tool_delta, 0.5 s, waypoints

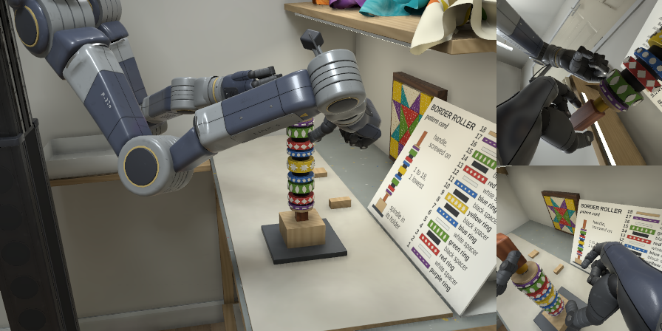R 138 274 856, -33 70 63, 89 0 46, 38, tips 15 10 114, 15 83 115, 6 43 74, -10 40 66, -22 39 59. L 81 202 941, 97 -19 14, -14 0 99, 27, tips 15 -18 125, 15 -76 125, 6 -43 72, -10 -40 63, -22 -40 57. Base. Camera 544, -2 35 94, 100 5 0

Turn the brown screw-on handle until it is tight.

R501500500500500500501t500500500i499500500m500500500r500500499l500500500 L498500501499519500501t500500500i500501500m500500500r500500503l501500503 B500500500
